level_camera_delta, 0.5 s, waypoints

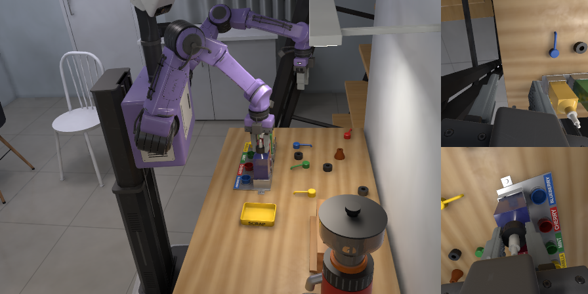R 70 748 1233, 0 100 0, -95 0 32, 32. L 277 673 1588, 0 100 0, -44 0 -90, 46. Base. Camera 905, -5 51 86, 100 10 0

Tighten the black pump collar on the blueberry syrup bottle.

R500501500500503500515 L500500500 B500500500
